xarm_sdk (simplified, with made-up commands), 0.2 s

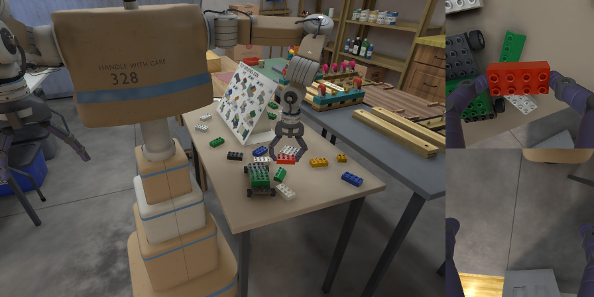R 318 -259 307, 0 0 -100, 0 100 0, 126, tips 0 -74 146, 0 74 147. L 270 396 92, 0 1 -100, 53 85 1, 57, tips 0 36 146, 0 -37 146. Base. Camera 851 -81 604, -78 32 -54, 40 92 -3
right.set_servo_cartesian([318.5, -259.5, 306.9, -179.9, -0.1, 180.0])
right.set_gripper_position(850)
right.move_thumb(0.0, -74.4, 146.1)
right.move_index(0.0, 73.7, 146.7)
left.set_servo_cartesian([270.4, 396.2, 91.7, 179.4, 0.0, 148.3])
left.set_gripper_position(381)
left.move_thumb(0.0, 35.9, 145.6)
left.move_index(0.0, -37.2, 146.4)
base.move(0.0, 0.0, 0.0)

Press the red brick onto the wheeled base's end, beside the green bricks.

right.set_servo_cartesian([318.6, -259.8, 306.7, -180.0, 0.0, 180.0])
right.move_index(0.0, 73.6, 146.8)
left.set_servo_cartesian([290.8, 340.7, 98.7, 180.1, 0.0, 153.1])
left.set_gripper_position(281)
left.move_thumb(0.0, 4.4, 135.2)
left.move_index(0.0, 9.0, 127.5)
